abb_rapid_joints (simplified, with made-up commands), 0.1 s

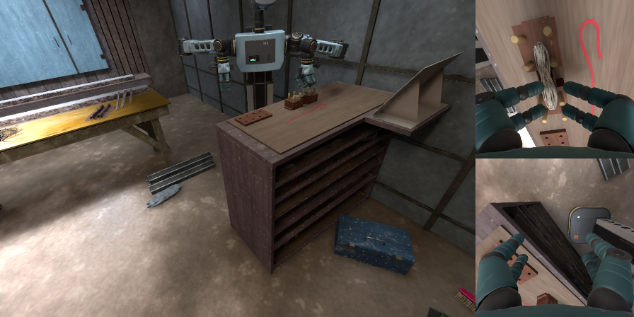R joints 108 61 -98 122 -78 93 60, 398 -215 1028, 0 0 -100, -100 0 0, 89, tips 18 -53 131, 19 53 131, -19 53 131, -19 -53 131. L joints 69 61 -61 120 -94 103 80, 413 238 990, 0 0 -100, 91 42 0, 22, tips 19 18 109, 19 -21 109, -19 -20 109, -19 18 109. Torso joints 696. Base. Camera 1682 -66 1403, -82 -8 -57, -4 100 -8
T_ROB_R: MoveAbsJ [108.3,61.4,-97.7,121.5,-78.3,92.6,59.5], v10, fine, tool0;
T_ROB_R: g_MoveTo 89.4;
T_ROB_R: Set_thumb [18.4,-52.8,131.3];
T_ROB_R: Set_index [18.6,52.8,131.4];
T_ROB_R: Set_middle [-18.6,52.8,131.4];
T_ROB_R: Set_ring [-18.6,-52.8,131.0];
T_ROB_L: MoveAbsJ [69.1,61.4,-61.5,119.6,-94.0,103.5,79.8], v10, fine, tool0;
T_ROB_L: g_MoveTo 22.5;
T_ROB_L: Set_thumb [18.6,18.1,109.0];
T_ROB_L: Set_index [18.6,-20.5,108.9];
T_ROB_L: Set_middle [-18.6,-20.2,108.7];
T_ROB_L: Set_ring [-18.6,18.4,109.2];
Set_torso [696.2];
Set_base [0.0,0.0,0.0];

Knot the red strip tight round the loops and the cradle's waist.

T_ROB_R: g_MoveTo 89.5;
T_ROB_R: Set_thumb [18.4,-52.6,131.3];
T_ROB_R: Set_index [18.6,52.6,131.2];
T_ROB_R: Set_middle [-18.6,53.2,131.4];
T_ROB_R: Set_ring [-18.6,-53.3,131.4];
T_ROB_L: MoveAbsJ [70.7,60.4,-60.9,116.5,-93.3,105.1,68.3], v150, fine, tool0;
T_ROB_L: g_MoveTo 19.1;
T_ROB_L: Set_thumb [18.6,17.1,109.0];
T_ROB_L: Set_index [18.6,-19.5,108.9];
T_ROB_L: Set_middle [-18.6,-19.2,108.7];
T_ROB_L: Set_ring [-18.6,16.8,109.5];
Set_base [0.1,0.0,0.0];
